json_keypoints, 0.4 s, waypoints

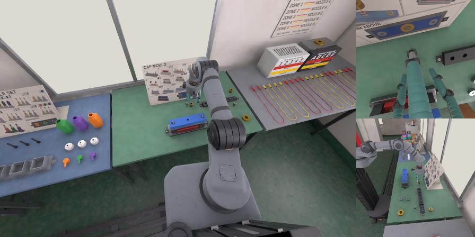R 689 -34 49, -1 0 -100, 60 -80 0, 77. Base. Head -8 57. Camera 10 159 894, 54 -7 -84, -13 -99 0
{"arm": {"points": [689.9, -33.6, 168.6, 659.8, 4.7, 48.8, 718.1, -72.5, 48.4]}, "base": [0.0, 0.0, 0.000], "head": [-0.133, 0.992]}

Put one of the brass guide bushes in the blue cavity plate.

{"arm": {"points": [688.8, -33.5, 159.9, 669.9, -9.1, 39.9, 707.2, -58.3, 39.9]}, "base": [-0.1, 0.5, 0.000]}
